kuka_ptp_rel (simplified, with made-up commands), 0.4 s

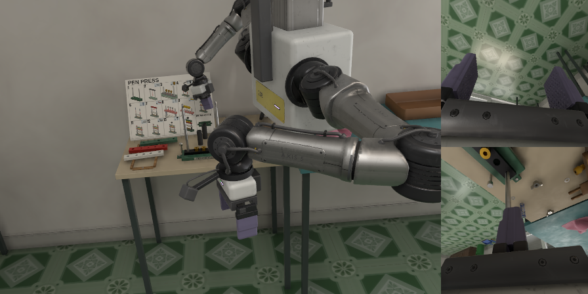R joints 53 118 -95 120 99 -60 41, 135 -568 975, -19 18 -97, -71 -71 0, 0. L joints 65 90 -61 130 93 -93 41, 340 420 1118, 0 0 -100, 0 -100 0, 94. Torso joints 412. Base. Camera 545 1091 1628, -23 -86 -45, -95 30 -8

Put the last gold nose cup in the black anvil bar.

R: PTP_REL {A1 -1.98, A2 3.56, A3 -6.67, A4 1.95, A5 -10.28, A6 11.08, A7 21.54}
R: GRIP(34.2)
